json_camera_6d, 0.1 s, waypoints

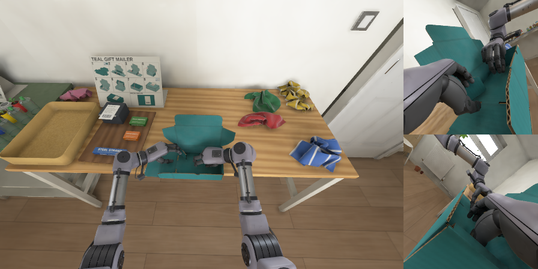R 3 144 753, -42 40 81, -91 -24 -34, 41, tips 16 21 123, 23 76 125, 5 77 126, -11 40 66, -27 37 60. L -131 106 764, 58 30 76, -64 74 20, 45, tips 15 -17 124, 23 -77 125, 5 -76 125, -11 -41 66, -27 -37 59. Base. Head 0 52. Camera 1529, 0 -62 -79
{"right": {"position": [0.003, 0.144, 0.753], "rotation": [-0.060, 0.882, -0.467, -0.907, -0.244, -0.344], "gripper": 0.041, "thumb": [0.016, 0.021, 0.123], "index": [0.023, 0.076, 0.125], "middle": [0.005, 0.077, 0.126], "ring": [-0.011, 0.040, 0.066], "little": [-0.027, 0.037, 0.060]}, "left": {"position": [-0.131, 0.106, 0.764], "rotation": [0.505, 0.598, -0.623, -0.638, 0.744, 0.197], "gripper": 0.045, "thumb": [0.015, -0.017, 0.124], "index": [0.023, -0.077, 0.125], "middle": [0.005, -0.076, 0.125], "ring": [-0.011, -0.041, 0.066], "little": [-0.027, -0.037, 0.059]}, "base": [0.000, 0.000, 0.000], "head": [-0.001, 0.907]}

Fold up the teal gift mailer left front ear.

{"right": {"position": [0.008, 0.156, 0.760], "rotation": [-0.061, 0.875, -0.480, -0.908, -0.248, -0.338], "gripper": 0.065, "thumb": [0.020, -0.002, 0.123], "index": [0.023, 0.077, 0.125], "middle": [0.005, 0.077, 0.126], "ring": [-0.012, 0.040, 0.066], "little": [-0.027, 0.038, 0.058]}, "left": {"position": [-0.113, 0.101, 0.771], "rotation": [0.502, 0.602, -0.621, -0.631, 0.746, 0.213], "gripper": 0.045, "thumb": [0.015, -0.017, 0.124], "index": [0.023, -0.077, 0.125], "middle": [0.005, -0.077, 0.126], "ring": [-0.011, -0.041, 0.067], "little": [-0.027, -0.037, 0.059]}, "base": [0.000, 0.000, 0.000], "head": [0.007, 0.913]}
